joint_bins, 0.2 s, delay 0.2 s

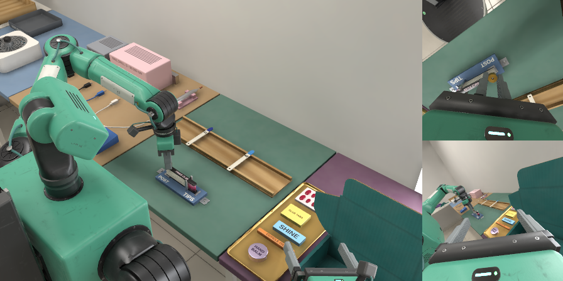R joints -7 41 65 126 -55 88 -14, 342 -440 241, 60 79 -14, 76 -61 -22, 110. L joints 109 42 -105 126 -80 80 -139, 441 142 64, 0 0 -100, 65 76 0, 21. Torso joints 479. Base. Camera -228 -728 1030, 54 55 -63, 70 -72 -3

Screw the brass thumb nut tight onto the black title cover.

128 129 128 128 128 128 129 255 130 129 128 129 129 127 97 37 126 128 128 128
